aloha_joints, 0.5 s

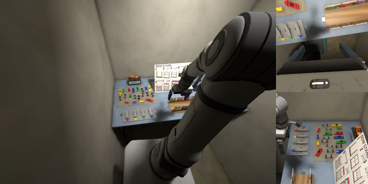R joints 25 6 127 0 46 -25, 400 -158 1044, 0 0 -100, 0 -100 0, 110. Torso joints 532. Base. Head -3 48. Camera 2 146 1563, 67 -3 -74, -5 -100 0
[0.434, 0.111, 2.224, 0.000, 0.807, -0.433, 1.00, 0.532, 0.000, 0.000, 0.000, -0.052, 0.831]

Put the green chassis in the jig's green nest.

[0.239, 0.286, 2.123, -0.003, 0.734, -0.282, 0.48, 0.532, 0.000, 0.000, 0.000, -0.052, 0.831]
